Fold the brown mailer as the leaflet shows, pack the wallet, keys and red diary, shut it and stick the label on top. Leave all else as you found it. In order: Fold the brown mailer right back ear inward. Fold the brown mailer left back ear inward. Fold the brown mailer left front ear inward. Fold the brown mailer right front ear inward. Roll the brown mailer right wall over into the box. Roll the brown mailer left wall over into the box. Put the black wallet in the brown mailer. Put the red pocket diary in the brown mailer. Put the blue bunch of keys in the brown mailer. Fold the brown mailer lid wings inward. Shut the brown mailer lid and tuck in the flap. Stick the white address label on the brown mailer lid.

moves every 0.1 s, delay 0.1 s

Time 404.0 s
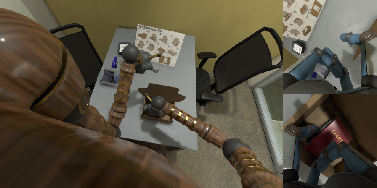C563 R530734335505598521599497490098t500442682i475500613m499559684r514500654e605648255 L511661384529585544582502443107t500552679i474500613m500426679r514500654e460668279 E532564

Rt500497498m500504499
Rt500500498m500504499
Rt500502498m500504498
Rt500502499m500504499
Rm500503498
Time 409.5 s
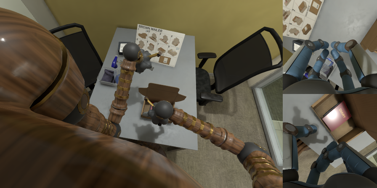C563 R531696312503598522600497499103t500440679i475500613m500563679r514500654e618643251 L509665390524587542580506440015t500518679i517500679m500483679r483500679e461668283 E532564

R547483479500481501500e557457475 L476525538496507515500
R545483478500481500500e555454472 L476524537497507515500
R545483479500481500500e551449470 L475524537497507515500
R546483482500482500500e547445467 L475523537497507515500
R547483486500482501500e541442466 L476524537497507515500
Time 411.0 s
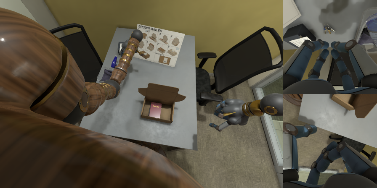C563 R609668303479597515550498586103t500440679i475500613m500563679r514500654e670558210 L467708453459588524527537411015t500517679i517500679m500483679r483500679e458651336 E532564

R550483511500482500500 L488513520500504507500
R545485510501483500500e500493499 L496503505501502502500
R526490505501490500500e500497502
Re500500505
hold
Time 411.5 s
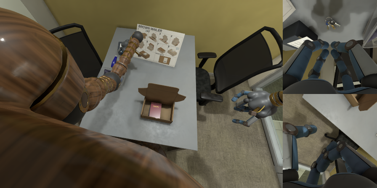C563 R630661308475596510526497596103t500440679i475500613m500563679r514500654e669550208 L462712460452584526519539410015t500517679i517500679m500483679r483500679e459645344 E532564

hold
R498500500500500500500
hold
L499499500
L499499500
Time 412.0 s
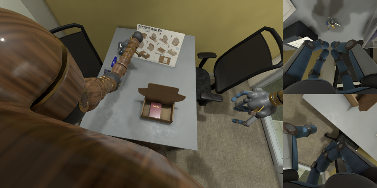C563 R629661308475596509526497596103t500440679i475500613m500563679r514500654e669550208 L463713460452584526519539410015t500517679i517500679m500483679r483500679e459646344 E532564

hold
hold
L496514500
L493529501
L492536501
L492534502
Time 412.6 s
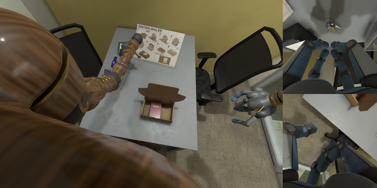C563 R629661308475596510527497596103t500440679i475500613m500563679r514500654e669550208 L461719461452584526519539410015t500517679i517500679m500483679r483500679e460645345 E532564

L493531501
L493525501
L495518500
L496511500
L497509500
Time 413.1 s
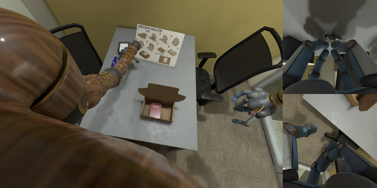C563 R629661308475596510527497596103t500440679i475500613m500563679r514500654e669550208 L458735462452584526519539410015t500517679i517500679m500483679r483500679e462641349 E532564

L497508500
L499504500
L499502499
Lt500504502i501500501
Lt500507503
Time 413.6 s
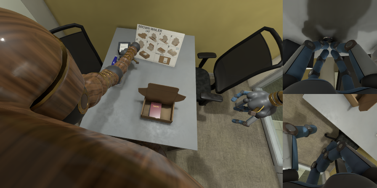C563 R629661308475596510526497596103t500440679i475500613m500563679r514500654e669550209 L457738463452584526519539410012t500515678i517500678m500483679r483500679e463640352 E532564

L500501498t500509503i502501502
L507501495t500511504
L515502491t500511505i503502502
L519502488i504502502
L520503487t500508505i504501501
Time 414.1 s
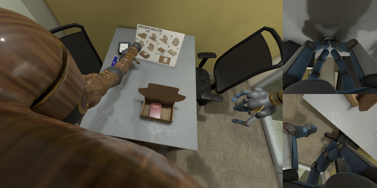C563 R630661308475596510526497596103t500440679i475500613m500563679r514500654e670550208 L460737461452584526519539410016t500518679i517500680m500483679r483500679e464641350 E532564

L520503487e506501499
R499499499 L519501489t500491496i497498498e506500499
L518501488t500488493i495497496
L519500488t500487492i494497496
L519499489t500499499
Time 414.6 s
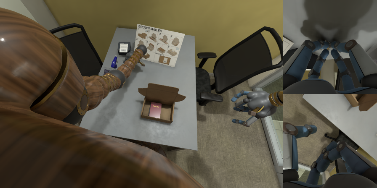C563 R630662308475596509526497596103t500440679i475500613m500563679r514500654e669550208 L471738455452584526519539410012t500515678i517499678m500483679r483500679e466644346 E532564

L519499490t500506503i501501501
L518499489t500507504i503502502
L518499489i503502502
L519500489
L519499490
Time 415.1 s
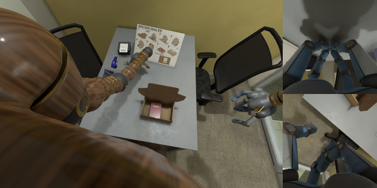C563 R629661308475596510526497596103t500440679i475500613m500563679r514500654e669550208 L482738450452584526519539410014t500516678i516500678m500483679r483500679e470645343 E532564

L519499490
L516499490
L510499493
hold
hold
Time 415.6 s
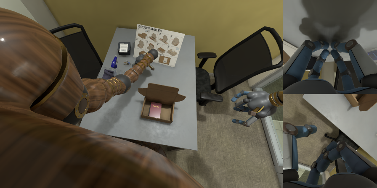C563 R629662308475596510526497596103t500440679i475500613m500563679r514500654e669550208 L491738445452584526519539410014t500517679i517500678m500483679r483500679e473646341 E532564

L498500500
L498498500t500503501i503500501m500497500r497500500
L498487500t500505501i504500501m500496500r496500500
L497477500t500504500i504500500
L491473504
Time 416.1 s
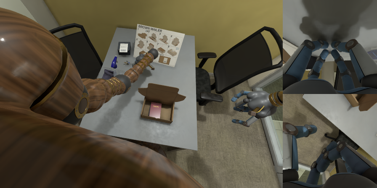C563 R629662308475596510526497596103t500440679i475500613m500563679r514500654e669550208 L491736445452584526519539410019t500519679i519500679m500481679r481500679e473647340 E532564

L483476509500499501500
L474481516500499502500
L469486520501499502500
L466489520501499502500
L466489520501500502500
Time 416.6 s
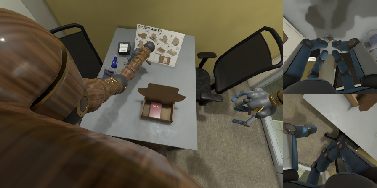C563 R629662308475596510527497596103t500440679i475500613m500563679r514500654e669550208 L481725452450583526519540410023t500521679i521500679m500479679r479500679e468646342 E532564

L466488520501500502500e489489516
L469489518501499501500
L480493512501499501500
hold
hold
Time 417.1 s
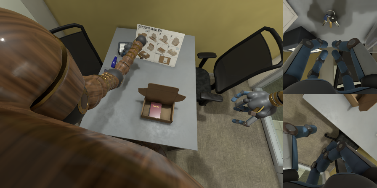C563 R630661308475596510527497596103t500440679i475500613m500563679r514500654e670550208 L465720462448581526519541411023t500521679i521500679m500479679r479500679e463642348 E532564

L500498498
hold
L499499499
L498502500
L493514501500502500500
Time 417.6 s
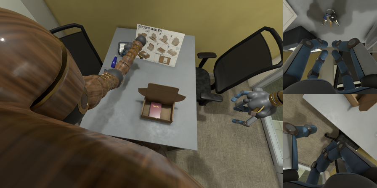C563 R629661308475596510526497596103t500440679i475500613m500563679r514500654e669550208 L465720462447581527519542411023t500521679i521500679m500479679r479500679e463643348 E532564

L487527503500503500500
L485532504500503500500
L487528504501503499500
L490521502
L494514501
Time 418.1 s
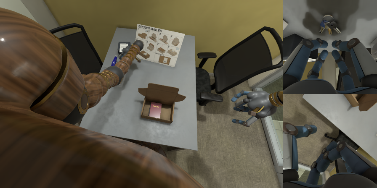C563 R630661308475596510527497596103t500440679i475500613m500563679r514500654e669550208 L460733464448581529515542410023t500521679i521500679m500479679r479500679e463640351 E532564

L497509501
L497508499
hold
L499500499
L499499499
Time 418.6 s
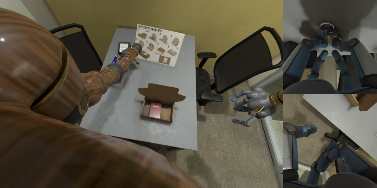C563 R629661308475596510526497596103t500440679i475500613m500563679r514500654e669550208 L458739465449581529515542410022t500521678i521500679m500479679r479500679e465638353 E532564

hold
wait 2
L502499497
L506499496
L507499496t500501501
L507499495
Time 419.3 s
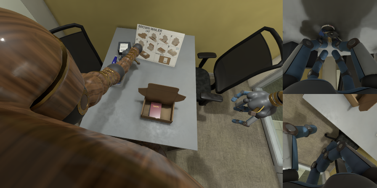C563 R629661308475596510526497596103t500440679i475500613m500563679r514500654e669550208 L460739464449581529515542410022t500521679i521500679m500479679r479500679e465638353 E532564

L508500493
L510500492
L512499492
L514499491t500502501
L514499490
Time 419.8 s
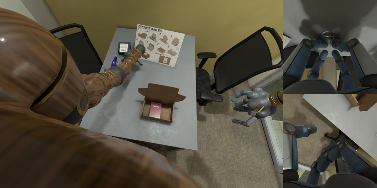C563 R629661308475596510526497596103t500440679i475500613m500563679r514500654e669550208 L466739461449581529515542410022t500520679i521500678m500479679r479500679e467640350 E532564

L514500490t500502501
L514500490
L513500490
L513500490
L514500490t500503501
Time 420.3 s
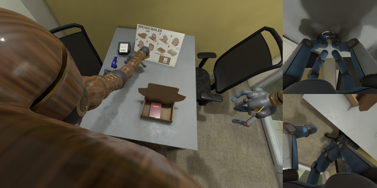C563 R629661308475596510526497596103t500440679i475500613m500563679r514500654e669550208 L474738456449581530515542410022t500521679i521500678m500479679r479500679e469643347 E532564

L514500490
L513499491
L513499491t500503501
L513500490
L514500490
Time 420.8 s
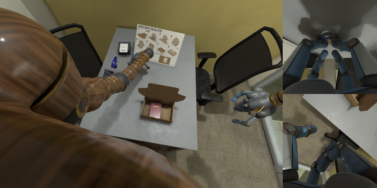C563 R629662308475596510526497596103t500440679i475500613m500563679r514500654e669550208 L482738451449581529515542410023t500522679i521500678m500479679r479500679e471645344 E532564

L512500491
L507500494
hold
hold
Li501500501
L498499500
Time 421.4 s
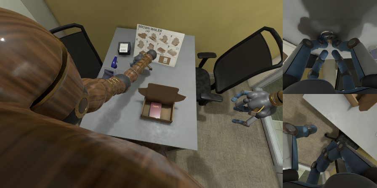C563 R629662308475596510526497596103t500440679i475500613m500563679r514500654e669550208 L486738448449581529515542410023t500521679i521500678m500479679r479500679e473646342 E532564

L494498502
L490494504
L490483504499501500500
L494474502499502499500t500499500e489503498
L498477499496506496500
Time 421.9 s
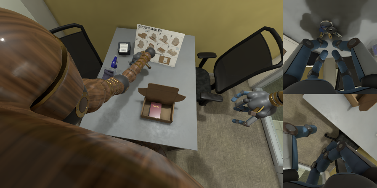C563 R629662308475596510526497596103t500440679i475500613m500563679r514500654e669550208 L483733449450581529514541410025t500523680i522500679m500479679r479500679e471647341 E532564

L500485497493510494500t500498499
L501490498491512493500
L502493498491512492500
L502493499491512492500
L501493498491513492500
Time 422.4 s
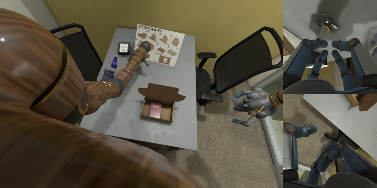C563 R629662308475596510526497596103t500440679i475500613m500563679r514500654e669550208 L485727449466590526500527404022t500521679i522500679m500479679r479500679e464650337 E532564

L501492499491513492500
L502493498491512492500
L502493498491512492500
L501493498491512492500
L501493499491512492500
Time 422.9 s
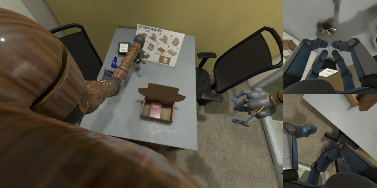C563 R629661308475596510526497596103t500440679i475500613m500563679r514500654e669550208 L487724448484598516479512403022t500521679i522500679m500479679r479500679e460649339 E532564

L501493499491512492500
L502493498490512492500
L502493498491512493500
L501495499495507495500
L500498499498502498500
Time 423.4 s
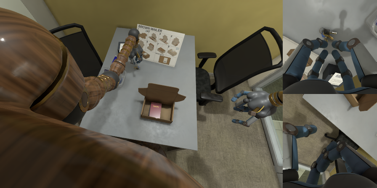C563 R630662308475596510527497596103t500440679i475500613m500563679r514500654e669550208 L489720447499600501459501409022t500521679i522500679m500479679r479500679e458644346 E532564

hold
hold
L491495487
L484490475
L480489469
